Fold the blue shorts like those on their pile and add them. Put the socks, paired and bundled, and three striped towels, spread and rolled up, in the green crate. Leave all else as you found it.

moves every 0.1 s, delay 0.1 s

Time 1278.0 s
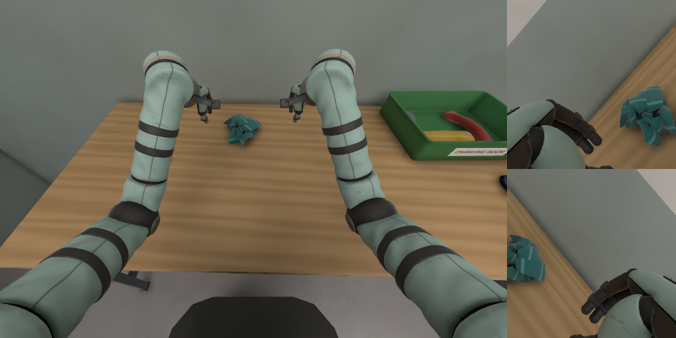C552 R528583367499599514492486599024t513521604i518558605m503558605e562594293 L466583366501599514495514401024t513479604i518443605m503442605e439595292 E500543

B500530501
B500524501
B499519500
B499514500
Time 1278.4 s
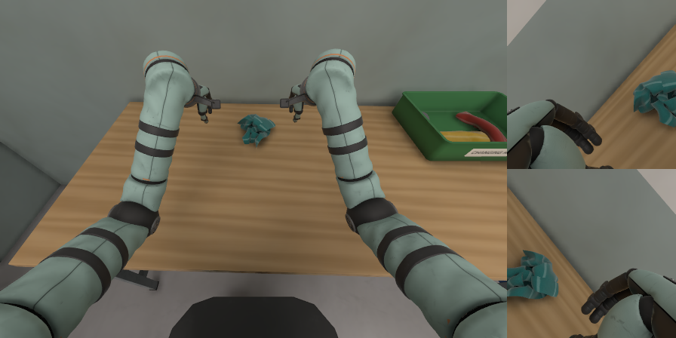C552 R528583367499599514492486599024t513521604i518558605m503558605e562593293 L466583366501599514495514401024t513479604i518443605m503442605e438595292 E500543

B500507500
hold
hold
hold
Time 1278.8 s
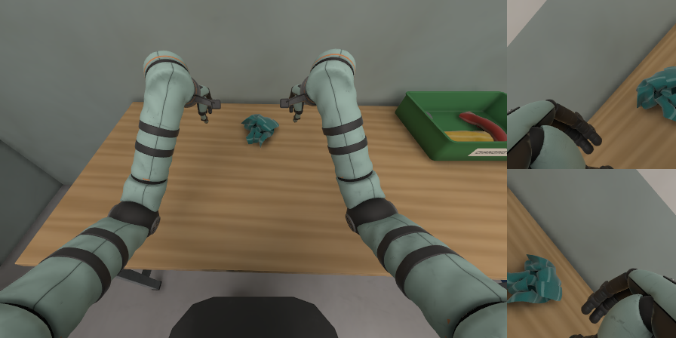C552 R528583367499599514492486599024t513521604i518558605m503558605e560594293 L466583366501599514495514401024t513479604i518443605m503442605e437595292 E500543

hold
hold
hold
hold
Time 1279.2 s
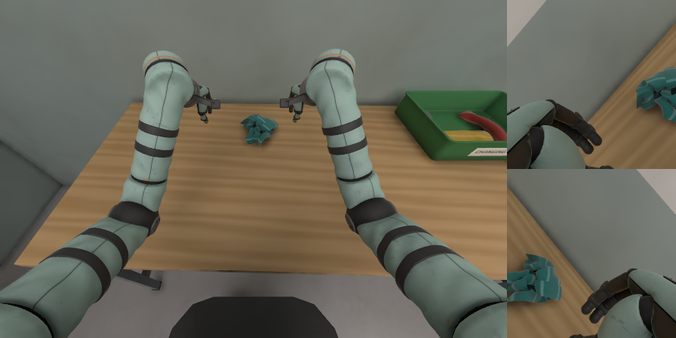C552 R528583367499599514492486599024t513521604i518558605m503558605e560593293 L465583366501599514495514401024t513479604i518443605m503442605e437595292 E500543

hold
R500505499501497500500t500495500i500505500m500505500 L502505499501503500500t500505500i500495500m500496500
R499513499501494500500 L503513499501507500500
R498521499501492501500m500504500 L504521500501510500500m500496500
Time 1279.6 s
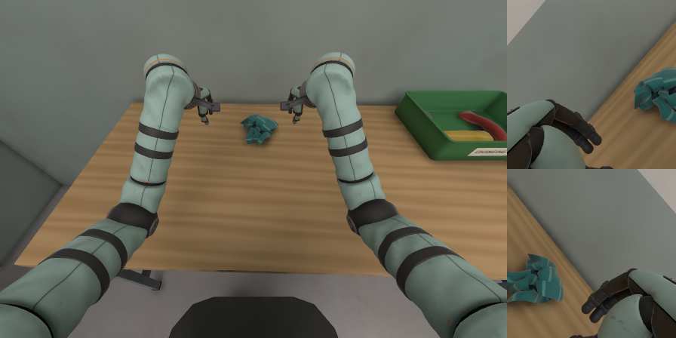C552 R527585367499599514489486598028t513519604i518560605m503560605e560594293 L466585366501599515491515402028t513481604i518441605m503440605e436596292 E500543

R496525499502490501500 L507525501502513499500
R496527500502488501500 L508527501502514499500
R495527500502488501500 L509527502502513499500
R494527500502489501500 L511527503502512499500
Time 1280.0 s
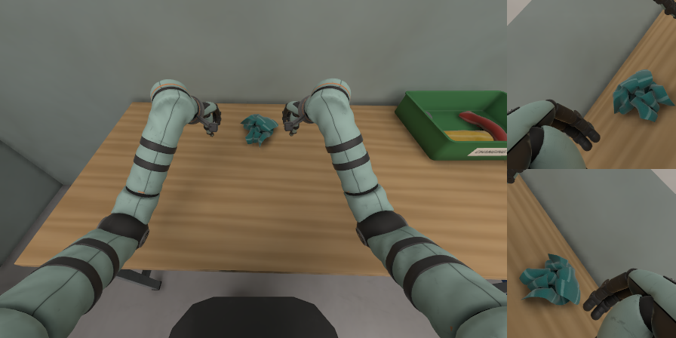C552 R526597368495599516473483595034t513516604i518563605m503563605e566599288 L469597367505599517473517405034t513484604i518438605m503437605e430600287 E500543

R493526501502489501500 L512526503501512499500
R492524501502489501500 L514525503501512499500
R492523501502490501500 L514523504502511499500
R493518501501492501500 L511518503502509499500
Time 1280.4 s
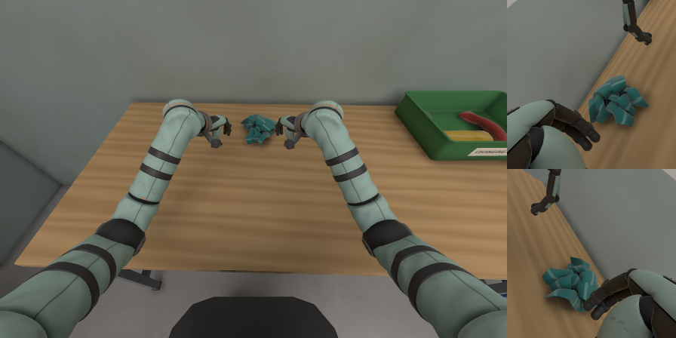C552 R522609368492598518458480589034t513516604i518563605m503563605e569603284 L475609369508598517456519412034t513484604i518438605m503437605e428603285 E500543

R495511501501495501500 L508511502501506499500
R498505500 L505504500
R499500499500499500500 L502500499
hold
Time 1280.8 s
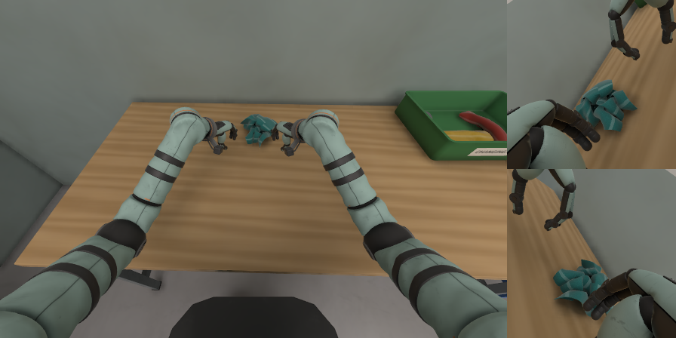C552 R520614369490598518453479586034t513516604i518563605m503563605e570604283 L478614370510598518450520416034t513484604i518438605m503437605e428603284 E500543

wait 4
L499499499
hold
hold
L500498499
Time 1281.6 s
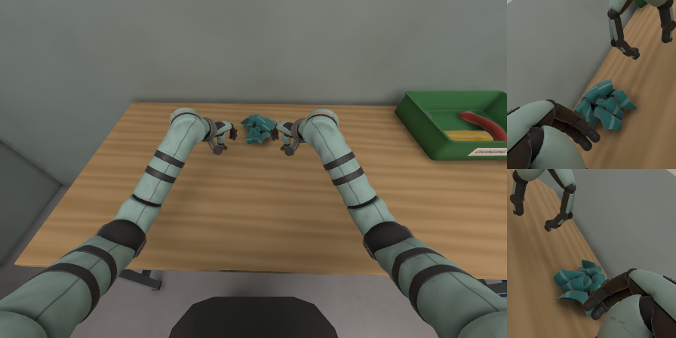C552 R520614369490598518452479585034t513516604i518563605m503563605e570604283 L478614371511598518450521416034t513484604i518438605m503437605e428603284 E500543

hold
R499500499501498500500t500505500i500496500m500495500
R496502500503495499500
R493505501505492499500t500504500i500496500
R491507502507489499500t500502500i500499500m500499500
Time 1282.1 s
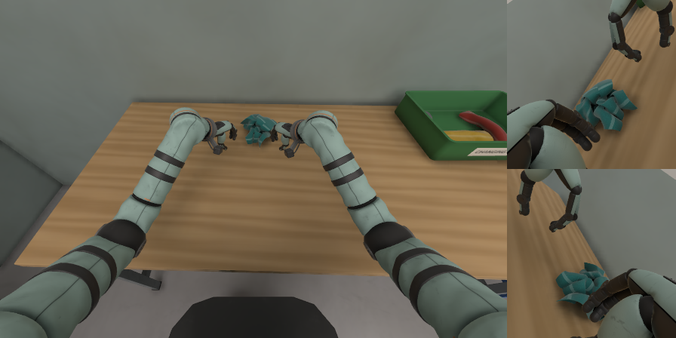C552 R519615370490597520448477582027t513520604i518560605m503559605e570604283 L478614371511598518450521416034t513484604i518438605m503437605e428603284 E500543

R489508502508487498500t500507499i500496500m500498500
R489508503508486498500t500501500i500499500m500499500
R490508503508486498500t500506498i500496499m500497499
R490508503508486498500t500497500i500501500m500501500
